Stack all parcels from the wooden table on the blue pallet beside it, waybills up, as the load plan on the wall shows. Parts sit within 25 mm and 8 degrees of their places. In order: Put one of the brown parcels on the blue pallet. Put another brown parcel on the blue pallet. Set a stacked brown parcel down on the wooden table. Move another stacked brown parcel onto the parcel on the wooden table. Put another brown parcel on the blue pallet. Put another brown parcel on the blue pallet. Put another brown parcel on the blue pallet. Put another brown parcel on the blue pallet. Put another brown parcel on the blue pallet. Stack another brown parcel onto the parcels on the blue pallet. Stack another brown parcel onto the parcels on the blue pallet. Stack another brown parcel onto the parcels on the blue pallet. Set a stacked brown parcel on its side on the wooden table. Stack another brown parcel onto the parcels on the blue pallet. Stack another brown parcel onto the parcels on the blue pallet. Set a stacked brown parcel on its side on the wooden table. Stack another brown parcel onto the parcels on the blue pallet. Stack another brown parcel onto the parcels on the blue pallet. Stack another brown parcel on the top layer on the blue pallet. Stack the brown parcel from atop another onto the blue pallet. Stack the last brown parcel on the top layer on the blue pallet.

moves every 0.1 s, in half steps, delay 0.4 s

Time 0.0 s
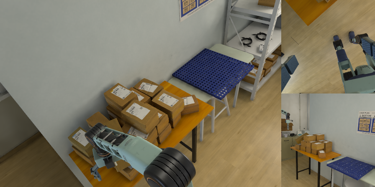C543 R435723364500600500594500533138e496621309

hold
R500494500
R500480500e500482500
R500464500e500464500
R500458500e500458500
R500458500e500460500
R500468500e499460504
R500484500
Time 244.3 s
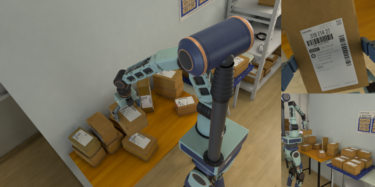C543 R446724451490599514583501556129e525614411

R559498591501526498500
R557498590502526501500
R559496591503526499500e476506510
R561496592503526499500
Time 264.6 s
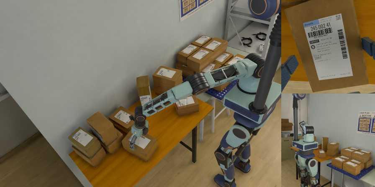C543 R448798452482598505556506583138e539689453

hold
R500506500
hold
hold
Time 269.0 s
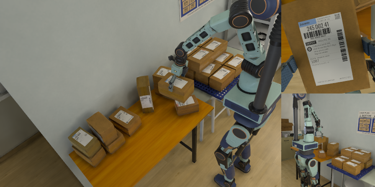C543 R519743519486598510562501579131e587617477

R575498573
R577498575
R579498576501504498500
R578498573
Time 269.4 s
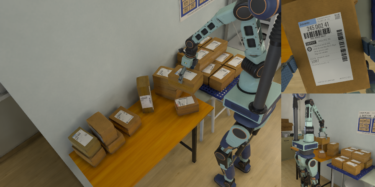C543 R537743536486598510563501577131e595614486

R577498575503504499500
R575496573
R577496575
R578498577501504498500e478510531
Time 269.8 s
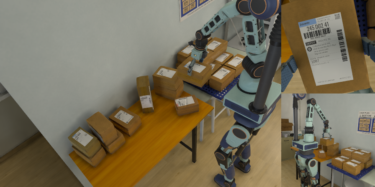C543 R554743552486599510565501576131e601612493

R577498575
R579498576
R578498573503504499500
R579498576
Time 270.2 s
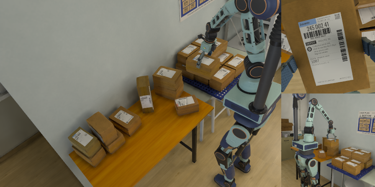C543 R574743570486598510566501575131e600613501

R576496572
R578496573501504498500e488524560
R580496574e491528564
R577496575503504499500e501528565
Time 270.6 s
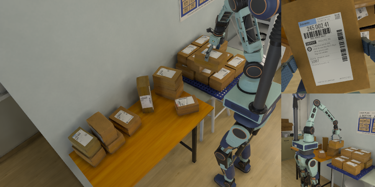C543 R589743585486598511568501574131e597615509

R578496573e509530565
R578496573
R578496573503504499500
R579496576
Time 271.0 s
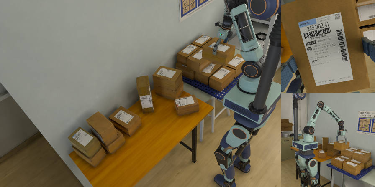C543 R606743601487599510569502572131e595621524

R580496574503504499500
R576498572
R578500573504504498500e535552564
R573508570
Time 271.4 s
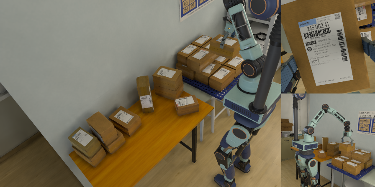C543 R623743618487599511570501571131e598629540

R565514563503502499500
R548520544
R527522525503502499500
R510512510
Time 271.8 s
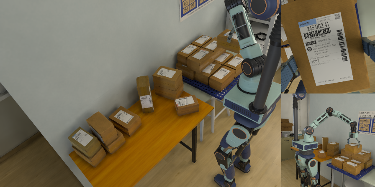C543 R640744634488599511572501569131e606640555

hold
hold
hold
hold
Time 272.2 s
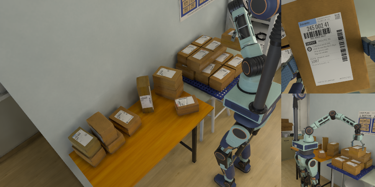C543 R649749643488598512573501569131e614649564

hold
R499496497
hold
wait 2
R501512498
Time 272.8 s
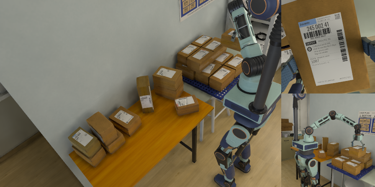C543 R649749642488598512573500569131e614650564

R501530498
R500546500
R499554502
R496562502e498532520
R494566503e496540523
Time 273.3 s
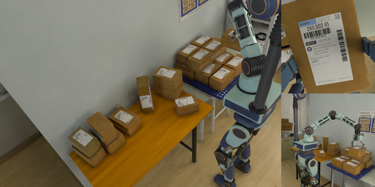C543 R649750642488598513573500569131e614650564

R491574504497498501505
R492564502498498499504
R495544501
R495548501
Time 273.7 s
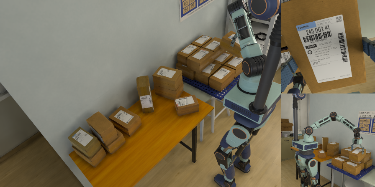C543 R650762642488598514573499568132e614655567

R496550500
R497546498
R497532498
hold
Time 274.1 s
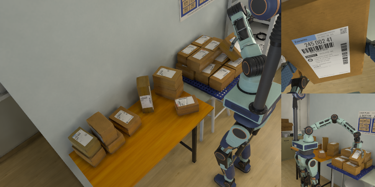C543 R649773643487598513572500569132e615661571

hold
R499498502500500500500
hold
hold
